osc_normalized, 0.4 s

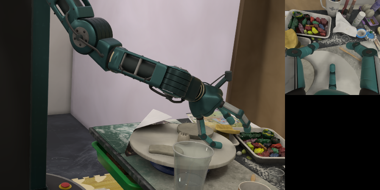R 489 459 111, 24 67 -70, 81 -54 -24, 84, tips 0 -51 153, 44 25 153, -43 25 152. Camera 1341 -281 515, -84 46 -28, 45 89 9

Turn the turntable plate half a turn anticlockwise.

[-0.096, 0.053, 0.001, -0.004, -0.002, -0.003, -0.23, 0.000, 0.000, 0.000, 0.000, 0.000, 0.000, 0.000, 0.000, 0.000]
